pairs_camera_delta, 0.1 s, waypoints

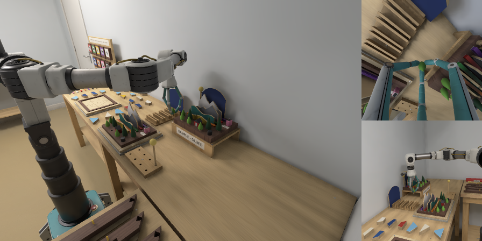R -45 -50 1044, 10 90 42, 74 22 -64, 16, tips 0 -13 198, 13 7 199, -13 8 199. Base. Camera 554, -2 -88 -48

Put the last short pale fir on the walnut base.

position x=-102 y=-54 z=-64 rotation rx=-0.6 ry=-3.2 rz=-1.5 grip=-15 thumb thumb_x=+0 thumb_y=+13 thumb_z=-5 index index_x=-20 index_y=-12 index_z=-9 middle middle_x=+18 middle_y=-11 middle_z=-8 | base forward=+0 left=+0 turn_left=+0.0
